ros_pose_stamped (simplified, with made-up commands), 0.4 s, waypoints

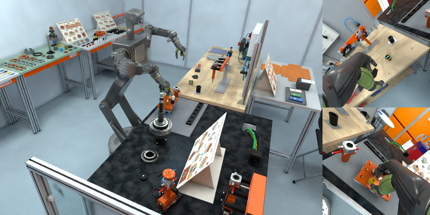R 385 -147 978, 1 -1 -100, 99 13 1, 25, tips 15 27 124, 24 67 125, 6 67 125, -10 41 65, -21 39 59. L 316 398 1067, 0 0 -100, -99 17 0, 34, tips 15 -13 124, 15 -80 125, 6 -43 74, -10 -40 66, -21 -39 60. Base. Camera 940 -1587 1834, -31 78 -54, 92 39 3
right_pose: {position: {x: 0.3846, y: -0.1471, z: 0.9780}, orientation: {x: 0.658, y: 0.753, z: 0.000, w: 0.007}}
right_gripper: {position: 0.0255}
right_thumb: {thumb_x: 0.0151, thumb_y: 0.0268, thumb_z: 0.1243}
right_index: {index_x: 0.0239, index_y: 0.0673, index_z: 0.1254}
right_middle: {middle_x: 0.0061, middle_y: 0.0674, middle_z: 0.1253}
right_ring: {ring_x: -0.0098, ring_y: 0.0411, ring_z: 0.0645}
right_little: {little_x: -0.0211, little_y: 0.0390, little_z: 0.0587}
left_pose: {position: {x: 0.3164, y: 0.3975, z: 1.0666}, orientation: {x: 0.644, y: -0.765, z: 0.001, w: 0.001}}
left_gripper: {position: 0.0336}
left_thumb: {thumb_x: 0.0153, thumb_y: -0.0133, thumb_z: 0.1243}
left_index: {index_x: 0.0154, index_y: -0.0803, index_z: 0.1254}
left_middle: {middle_x: 0.0062, middle_y: -0.0434, middle_z: 0.0744}
left_ring: {ring_x: -0.0097, ring_y: -0.0402, ring_z: 0.0660}
left_little: {little_x: -0.0214, little_y: -0.0388, little_z: 0.0595}
base: {forward: 0.0000, left: 0.0000, turn_left: 0.000}

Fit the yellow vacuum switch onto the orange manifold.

right_pose: {position: {x: 0.3850, y: -0.1463, z: 0.9845}, orientation: {x: 0.658, y: 0.753, z: 0.000, w: 0.006}}
right_gripper: {position: 0.0235}
right_thumb: {thumb_x: 0.0152, thumb_y: 0.0292, thumb_z: 0.1243}
right_index: {index_x: 0.0239, index_y: 0.0647, index_z: 0.1254}
right_middle: {middle_x: 0.0061, middle_y: 0.0649, middle_z: 0.1253}
right_ring: {ring_x: -0.0098, ring_y: 0.0407, ring_z: 0.0651}
right_little: {little_x: -0.0209, little_y: 0.0391, little_z: 0.0597}
left_pose: {position: {x: 0.3165, y: 0.3973, z: 1.0666}, orientation: {x: 0.644, y: -0.765, z: 0.001, w: 0.001}}
left_gripper: {position: 0.0338}
left_thumb: {thumb_x: 0.0158, thumb_y: -0.0135, thumb_z: 0.1243}
left_index: {index_x: 0.0160, index_y: -0.0798, index_z: 0.1248}
left_middle: {middle_x: 0.0062, middle_y: -0.0436, middle_z: 0.0748}
left_ring: {ring_x: -0.0097, ring_y: -0.0403, ring_z: 0.0663}
left_little: {little_x: -0.0212, little_y: -0.0389, little_z: 0.0594}
base: {forward: 0.0000, left: 0.0001, turn_left: 0.000}
